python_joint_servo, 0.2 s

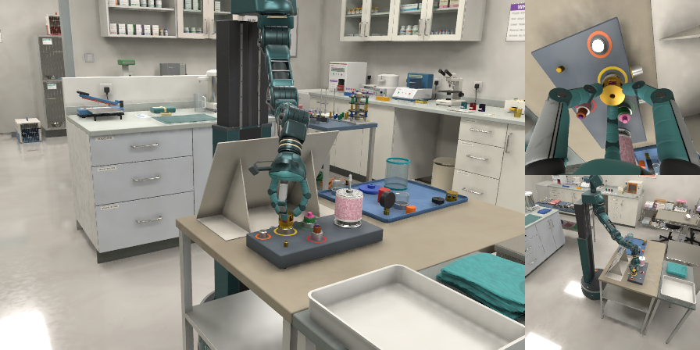R joints 35 52 41 -16 -55 -155, 574 -372 95, 0 0 -100, -57 82 0, 32, tips 0 -25 152, 21 12 152, -21 12 152. Torso joints 750. Base. Camera 1429 -1157 508, -75 61 -26, 63 78 1
arm.servo_j([0.605, 0.900, 0.714, -0.276, -0.968, -2.705])
arm.gripper.move(0.032)
arm.move_thumb(0.000, -0.025, 0.152)
arm.move_index(0.021, 0.012, 0.152)
arm.move_middle(-0.021, 0.012, 0.152)
torso.move(0.750)
base.move(0.000, 0.000, 0.000)

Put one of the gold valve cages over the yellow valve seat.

arm.servo_j([0.605, 0.901, 0.693, -0.280, -0.949, -2.697])
arm.gripper.move(0.018)
arm.move_thumb(0.000, -0.017, 0.149)
arm.move_index(0.013, 0.003, 0.148)
arm.move_middle(-0.014, 0.005, 0.148)
